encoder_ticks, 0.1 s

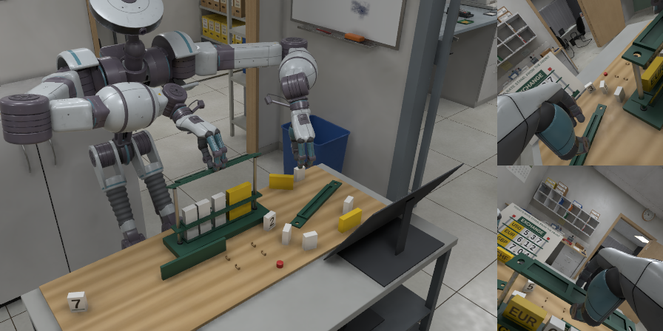R joints 129 35 -101 138 33 -94 103, 624 -1 260, 44 1 -90, 90 2 44, 35, tips 21 29 153, 29 85 154, 6 85 154. L joints 110 75 -82 120 72 -60 30, 665 316 183, 0 1 -100, -94 34 0, 31, tips 21 -32 153, 30 -83 155, 6 -84 155. Torso joints 455. Base. Camera 1683 -665 988, -69 52 -51, 60 80 0
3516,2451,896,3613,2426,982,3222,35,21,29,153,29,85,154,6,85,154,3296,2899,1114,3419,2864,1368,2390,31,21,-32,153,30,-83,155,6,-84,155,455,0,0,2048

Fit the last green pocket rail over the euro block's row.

3514,2452,896,3606,2423,989,3218,21,22,41,151,29,80,153,6,82,153,3296,2899,1114,3418,2864,1368,2389,31,22,-31,153,30,-83,155,6,-83,154,455,0,0,2048
